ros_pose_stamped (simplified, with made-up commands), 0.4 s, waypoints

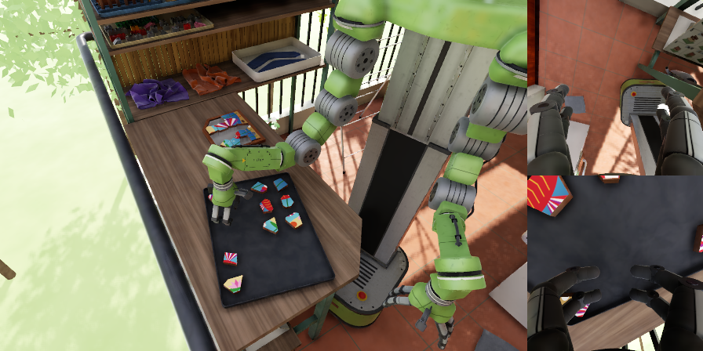R 499 -320 40, -1 0 -100, 88 48 -1, 38, tips 18 -27 130, 18 27 131, -18 27 131, -18 -27 131. L 396 291 39, 0 0 -100, 0 -100 0, 126, tips 18 74 147, 18 -74 147, -18 -74 147, -18 74 147. Base. Camera 875 202 872, -51 -48 -72, -68 73 -1
right_pose: {position: {x: 0.4987, y: -0.3197, z: 0.0400}, orientation: {x: -0.508, y: -0.861, z: 0.002, w: 0.002}}
right_gripper: {position: 0.0381}
right_thumb: {thumb_x: 0.0182, thumb_y: -0.0267, thumb_z: 0.1304}
right_index: {index_x: 0.0184, index_y: 0.0274, index_z: 0.1305}
right_middle: {middle_x: -0.0184, middle_y: 0.0273, middle_z: 0.1309}
right_ring: {ring_x: -0.0184, ring_y: -0.0272, ring_z: 0.1305}
left_pose: {position: {x: 0.3960, y: 0.2906, z: 0.0390}, orientation: {x: -1.000, y: 0.000, z: 0.001, w: 0.001}}
left_gripper: {position: 0.1261}
left_thumb: {thumb_x: 0.0184, thumb_y: 0.0740, thumb_z: 0.1466}
left_index: {index_x: 0.0184, index_y: -0.0741, index_z: 0.1465}
left_middle: {middle_x: -0.0184, middle_y: -0.0741, middle_z: 0.1465}
left_ring: {ring_x: -0.0184, ring_y: 0.0741, ring_z: 0.1465}
base: {forward: 0.0000, left: 0.0000, turn_left: 0.000}

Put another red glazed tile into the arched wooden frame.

right_pose: {position: {x: 0.5945, y: -0.2114, z: 0.0339}, orientation: {x: -0.472, y: -0.882, z: 0.001, w: 0.000}}
right_gripper: {position: 0.0383}
right_index: {index_x: 0.0184, index_y: 0.0274, index_z: 0.1304}
right_middle: {middle_x: -0.0184, middle_y: 0.0269, middle_z: 0.1308}
right_ring: {ring_x: -0.0184, ring_y: -0.0270, ring_z: 0.1305}
left_pose: {position: {x: 0.3962, y: 0.2908, z: 0.0388}, orientation: {x: -1.000, y: 0.000, z: 0.000, w: 0.001}}
base: {forward: -0.0001, left: -0.0001, turn_left: 0.000}
